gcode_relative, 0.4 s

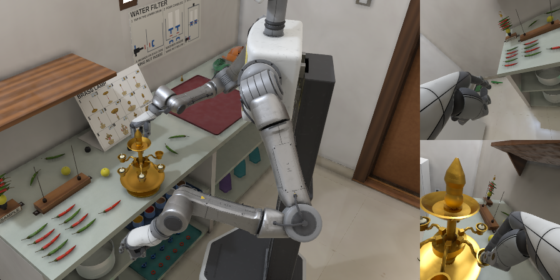R 559 -18 157, -5 33 -94, 90 43 10, 0, tips 17 43 134, 18 59 135, 7 48 72, -11 45 63. L 344 563 204, 0 0 -100, -99 -17 0, 0, tips 27 -85 102, 31 -119 131, 6 -43 70, -11 -41 64. Base. Camera 26 1246 1189, 14 -79 -60, -98 -20 2

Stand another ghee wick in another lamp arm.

T1 G91 G1 X0.3 Y0.9 Z-1.3
